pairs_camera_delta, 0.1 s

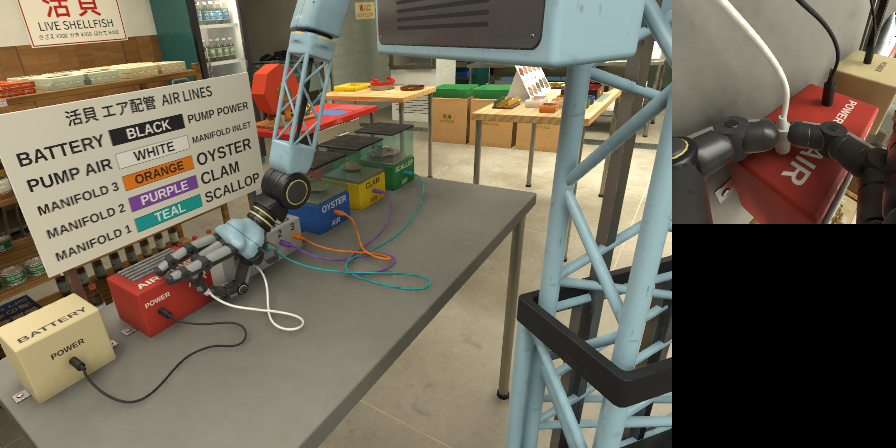R -268 141 902, -58 79 -19, -47 -51 -72, 5, tips 0 -16 155, 30 106 172, 0 12 159, -30 94 176. Base. Camera 517, -8 -91 -41

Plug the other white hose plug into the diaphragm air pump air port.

position x=-5 y=-4 z=+5 rotation rx=+0.2 ry=+0.0 rz=+0.1 grip=-5 thumb thumb_x=+0 thumb_y=+17 thumb_z=-10 index index_x=+0 index_y=+2 index_z=-2 middle middle_x=+0 middle_y=-30 middle_z=-22 ring ring_x=+0 ring_y=+0 ring_z=+0 | base forward=+0 left=+0 turn_left=+0.0
